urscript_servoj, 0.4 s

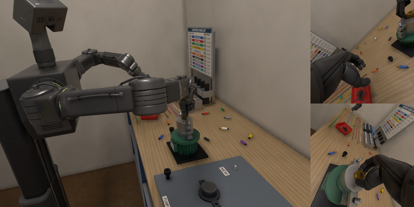R joints 95 26 -105 85 102 -42 -11, 564 -6 188, 0 -3 -100, 41 91 -2, 20, tips 12 24 104, 20 57 105, 4 55 104, -8 34 51, -17 33 47. L joints 110 78 -110 133 61 -67 63, 451 272 240, 0 0 -100, -100 0 0, 32, tips 12 -17 104, 20 -61 105, 5 -62 105, -8 -34 56, -18 -33 50. Torso joints 830. Base. Camera 284 -818 604, 17 91 -37, 97 -22 -9
servoj([1.6597, 0.4593, -1.8344, 1.4910, 1.7734, -0.7372, -0.1969]) # right
rq_move(193) # right
set_thumb([0.012, 0.024, 0.104]) # right
set_index([0.020, 0.057, 0.105]) # right
set_middle([0.004, 0.055, 0.104]) # right
set_ring([-0.008, 0.034, 0.051]) # right
set_little([-0.017, 0.033, 0.047]) # right
servoj([1.9281, 1.3574, -1.9268, 2.3248, 1.0564, -1.1686, 1.0910]) # left
rq_move(155) # left
set_thumb([0.012, -0.017, 0.104]) # left
set_index([0.020, -0.061, 0.105]) # left
set_middle([0.005, -0.062, 0.105]) # left
set_ring([-0.008, -0.034, 0.056]) # left
set_little([-0.018, -0.033, 0.050]) # left
set_torso([0.830])
set_base([0.000, 0.000, 0.0000])

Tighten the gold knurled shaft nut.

servoj([1.7460, 0.3685, -1.9305, 1.7121, 1.0292, -1.0432, 1.3883]) # right
rq_move(241) # right
set_thumb([0.015, 0.045, 0.096]) # right
set_index([0.018, 0.047, 0.102]) # right
set_middle([0.004, 0.046, 0.101]) # right
set_ring([-0.008, 0.034, 0.049]) # right
set_little([-0.017, 0.033, 0.044]) # right
servoj([1.9241, 1.3576, -1.9303, 2.3240, 1.0492, -1.1641, 1.0931]) # left
set_thumb([0.013, -0.017, 0.104]) # left
set_little([-0.018, -0.033, 0.049]) # left
set_torso([0.832])
set_base([0.000, 0.000, -0.0004])
